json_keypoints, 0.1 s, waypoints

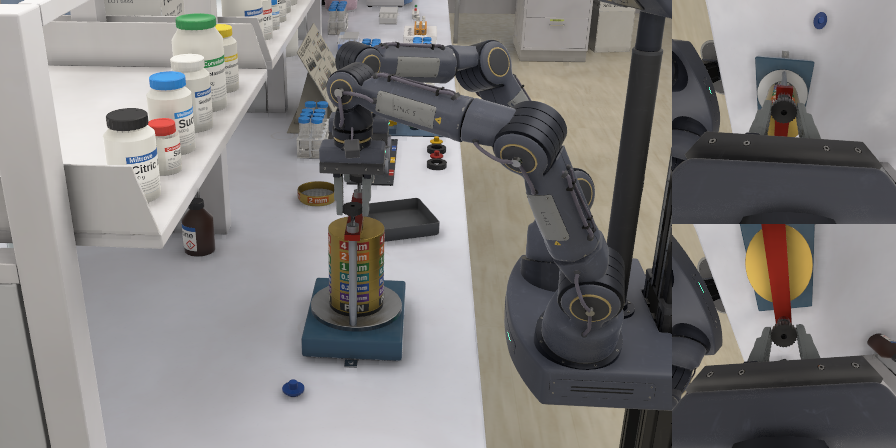R 486 11 299, 0 0 -100, 100 -1 0, 35. L 485 167 299, 0 0 -100, 100 -1 0, 34. Base. Camera 366 1584 937, 10 -90 -43, -99 -10 -1
{"right": {"points": [486.3, 11.2, 418.8, 458.7, 11.1, 298.8, 513.4, 10.8, 298.7]}, "left": {"points": [485.6, 166.8, 419.1, 512.5, 166.5, 299.0, 458.1, 166.9, 299.1]}, "base": [0.0, 0.0, 0.000]}

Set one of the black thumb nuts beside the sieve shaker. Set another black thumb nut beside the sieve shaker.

{"right": {"points": [421.6, -45.5, 438.8, 402.9, -40.5, 318.8, 440.0, -51.2, 318.8]}, "left": {"points": [418.7, 230.0, 439.1, 437.0, 224.9, 319.0, 400.0, 235.7, 319.1]}, "base": [-0.1, -0.1, 0.000]}
